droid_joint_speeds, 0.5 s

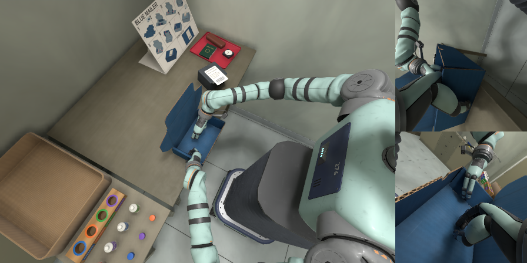R joints 41 28 -42 79 90 -72 -28, 480 -66 763, 1 1 -100, 15 99 1, 9, tips 12 32 102, 18 52 103, 4 55 104. L joints 35 38 -53 100 58 -46 -35, 464 64 772, 52 -2 -85, 3 100 -1, 21, tips 12 -27 103, 17 -62 105, 3 -60 104. Torso joints 259. Base. Camera 354 274 1574, 16 -40 -91, -89 -46 5

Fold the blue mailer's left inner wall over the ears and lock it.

[0.01, 0.00, 0.00, -0.01, 0.01, 0.00, -0.01, 0.74, 0.000, 0.000, 0.000, 0.000, 0.000, 0.000, 0.000, 0.000, 0.000, 0.00, -0.03, -0.02, -0.08, 0.00, 0.06, -0.06, 0.92, 0.001, -0.012, -0.006, 0.000, 0.006, -0.002, 0.002, 0.004, 0.000, -0.001, 0.000, 0.000, 0.000]
